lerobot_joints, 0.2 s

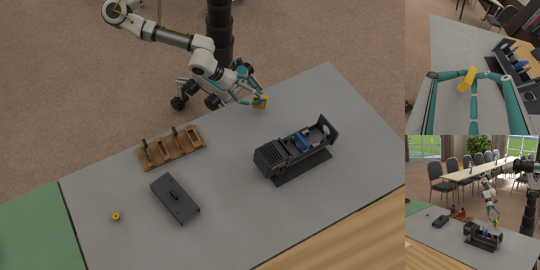R joints -31 61 7 123 64 -29 77, 508 -354 91, 69 43 -59, 53 -85 0, 13, tips 0 -19 199, 5 8 196, -5 8 197. Torso joints 425. Base. Camera 959 -1159 1291, -36 38 -85, 75 66 -3
{"j1.pos": -31.0, "j2.pos": 61.3, "j3.pos": 7.0, "j4.pos": 123.1, "j5.pos": 64.4, "j6.pos": -28.7, "j7.pos": 77.2, "grip.pos": 7, "thumb_x.pos": 0.0, "thumb_y.pos": -19.3, "thumb_z.pos": 198.8, "index_x.pos": 4.5, "index_y.pos": 8.1, "index_z.pos": 196.2, "middle_x.pos": -5.3, "middle_y.pos": 8.0, "middle_z.pos": 196.5, "t1.pos": 424.8, "forward.pos": 0.0, "left.pos": 0.0, "turn_left.pos": 0.0}

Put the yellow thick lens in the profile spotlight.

{"j1.pos": -31.1, "j2.pos": 61.4, "j3.pos": 7.0, "j4.pos": 123.1, "j5.pos": 64.5, "j6.pos": -28.6, "j7.pos": 77.1, "grip.pos": 0, "thumb_x.pos": 0.0, "thumb_y.pos": 3.7, "thumb_z.pos": 190.8, "index_x.pos": -9.3, "index_y.pos": -6.7, "index_z.pos": 188.3, "middle_x.pos": 10.4, "middle_y.pos": -7.8, "middle_z.pos": 187.8, "t1.pos": 424.9, "forward.pos": 0.0, "left.pos": 0.0, "turn_left.pos": 0.0}
